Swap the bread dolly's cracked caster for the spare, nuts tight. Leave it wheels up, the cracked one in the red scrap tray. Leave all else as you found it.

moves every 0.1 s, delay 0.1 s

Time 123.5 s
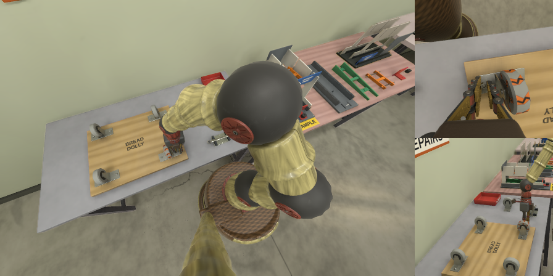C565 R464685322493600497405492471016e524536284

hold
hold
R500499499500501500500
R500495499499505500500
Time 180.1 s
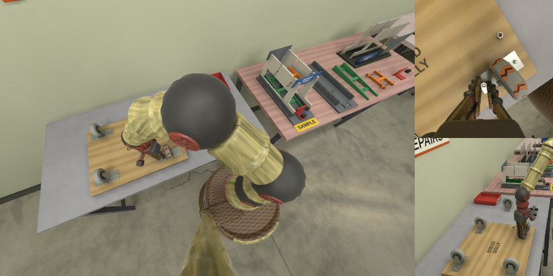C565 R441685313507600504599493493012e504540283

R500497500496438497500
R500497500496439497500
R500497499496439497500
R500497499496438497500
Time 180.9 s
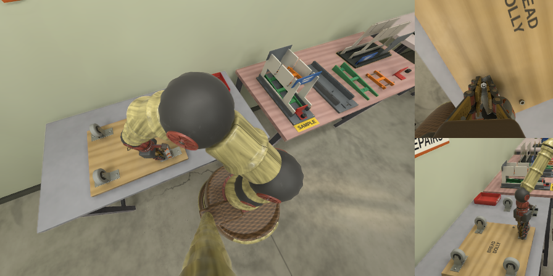C565 R441685313507600504488497599012e504539283

R501497499495439497500
R501497499496439497500
R501497499496439497500
R501497499496439496500
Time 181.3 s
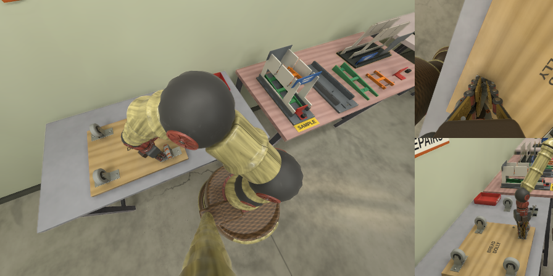C565 R441685313506600504416503554012e504539283

R501497500496439496500
R501497500496440496500
R501497500496445497500
R501497500497454497510
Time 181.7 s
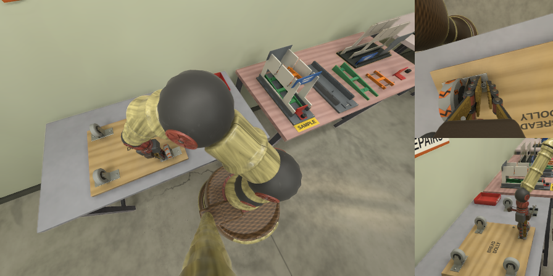C565 R441685313507600504405508470012e503539283

R501497500498472498509
hold
hold
hold
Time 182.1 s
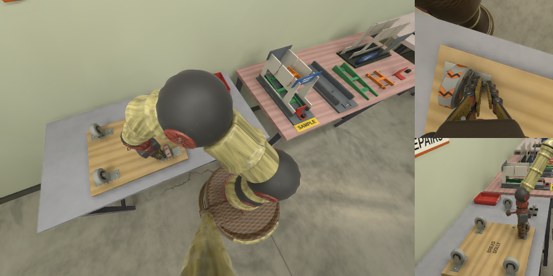C565 R441685313508600504427508432013e503539284

hold
R501496500
R501493500501505501500
R501489500501513501500
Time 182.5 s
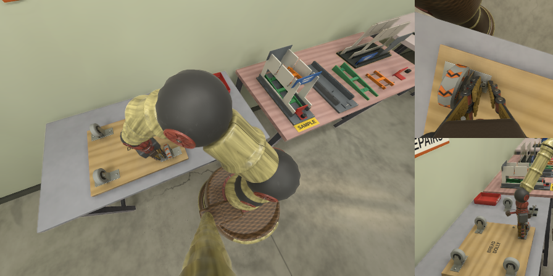C565 R441685313508600503427508432020e503539284

R501488500502532501500
R502488499504550502500
R502495498505559502500
R500500498504561502500
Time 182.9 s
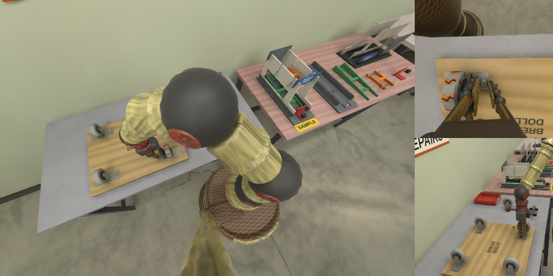C565 R441682312507600503405508468021e505538283

R499501499504561502500
R501500500504561502500
R503498500504561502500
R504498500504561502500
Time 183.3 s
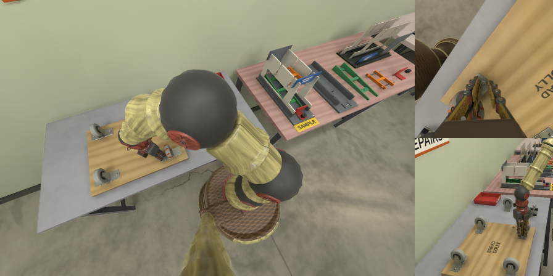C565 R440682312508600504415505553021e504538283

R503498500504561502500
R501498499504561503500
R501498499505561503500
R501498499505561502500
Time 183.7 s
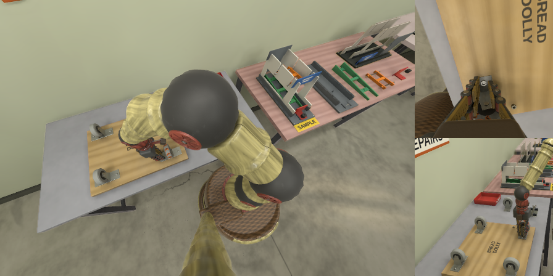C565 R441682313508600503486498599021e505538283

R501498499504561502500
R501499500504561503500
R502499500504561503500
R502498499504561503500
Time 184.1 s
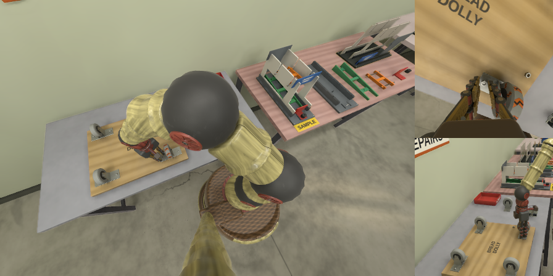C565 R441682313508600504567492573021e505538283

R501498499504561502500
R501498499504561502500
R501498500504561502500
R501498500505561503500
